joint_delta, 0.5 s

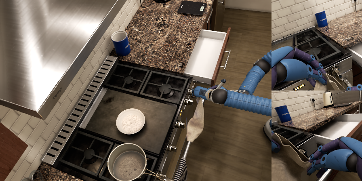R joints 38 12 -32 93 -40 -109 136, 854 -249 889, 77 -31 -55, -35 -94 3, 0, tips 14 37 143, 24 46 143, 5 47 143, -11 41 137. L joints 90 5 -94 53 122 -40 -5, 906 -237 981, -23 -42 -88, -70 69 -15, 0, tips 14 -36 144, 23 -49 142, 6 -48 142, -11 -43 138. Torso joints 367. Camera 1418 565 2310, -9 -61 -79, -92 36 -17

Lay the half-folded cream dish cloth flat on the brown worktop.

R473519492571375577314501t502525495i495485493m500490495r500500500 L522521497533499496524500t503479497i497511495m500507497r500499500
